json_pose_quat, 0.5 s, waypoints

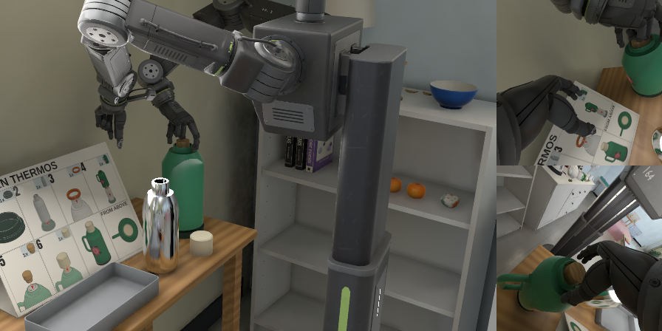R 420 -97 258, 0 0 -100, -99 12 0, 69, tips 13 -1 104, 20 80 106, 5 80 106, -8 34 52, -19 33 47. L 494 98 313, 0 0 -100, -71 71 0, 58, tips 13 -4 105, 20 -74 106, 5 -74 105, -8 -34 56, -17 -33 50. Base. Camera -392 1389 828, 36 -87 -35, -92 -40 4
{"right": {"position": [0.420, -0.097, 0.258], "rotation": [0.002, 0.663, -0.749, 0.000], "gripper": 0.069, "thumb": [0.013, -0.001, 0.104], "index": [0.020, 0.080, 0.106], "middle": [0.005, 0.080, 0.106], "ring": [-0.008, 0.034, 0.052], "little": [-0.019, 0.033, 0.047]}, "left": {"position": [0.494, 0.098, 0.313], "rotation": [0.000, 0.383, -0.924, -0.001], "gripper": 0.058, "thumb": [0.013, -0.004, 0.105], "index": [0.020, -0.074, 0.106], "middle": [0.005, -0.074, 0.105], "ring": [-0.008, -0.034, 0.056], "little": [-0.017, -0.033, 0.050]}, "base": [0.000, 0.000, 0.000]}

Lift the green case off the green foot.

{"right": {"position": [0.419, -0.100, 0.253], "rotation": [0.004, 0.233, -0.972, 0.000], "gripper": 0.054, "thumb": [0.013, 0.006, 0.105], "index": [0.020, 0.073, 0.106], "middle": [0.005, 0.071, 0.106], "ring": [-0.008, 0.034, 0.055], "little": [-0.018, 0.033, 0.050]}, "left": {"position": [0.494, 0.097, 0.313], "rotation": [0.000, 0.383, -0.924, -0.002], "middle": [0.005, -0.075, 0.106], "ring": [-0.008, -0.033, 0.055]}}
